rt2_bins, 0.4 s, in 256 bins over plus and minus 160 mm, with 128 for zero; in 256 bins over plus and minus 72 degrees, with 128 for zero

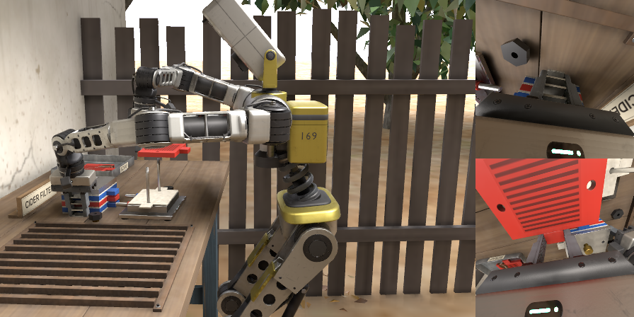R 426 -35 168, 13 -2 -99, 13 99 0, 35. L 578 124 14, -3 -21 -98, 99 -12 0, 31. Base. Camera 164 1500 461, -2 -98 -21, -100 2 0

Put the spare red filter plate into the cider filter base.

0 140 190 126 128 128 128 196 128 128 128 128 128 128 255 128 128 128
